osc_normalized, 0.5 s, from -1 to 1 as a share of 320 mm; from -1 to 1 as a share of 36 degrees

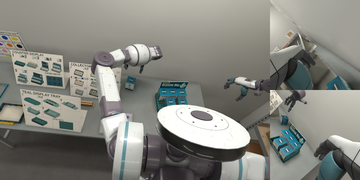R 502 -475 413, 0 1 -100, 87 50 0, 84, tips 22 6 153, 29 110 155, 6 110 155. L 753 195 255, -14 15 -98, -20 -97 -12, 99, tips 22 2 153, 30 -118 155, 6 -118 154. Base. Camera -183 210 1269, 58 -3 -81, 8 -99 9

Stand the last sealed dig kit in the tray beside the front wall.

[0.000, 0.000, 0.000, 0.000, 0.000, 0.000, -0.42, 0.000, 0.000, 0.000, 0.000, 0.000, 0.000, 0.000, 0.000, 0.000, 0.010, 0.025, -0.210, 0.000, -0.005, 0.021, -0.66, 0.000, 0.000, 0.000, 0.000, 0.000, 0.000, 0.000, 0.000, 0.000, 0.000, 0.000, 0.000]
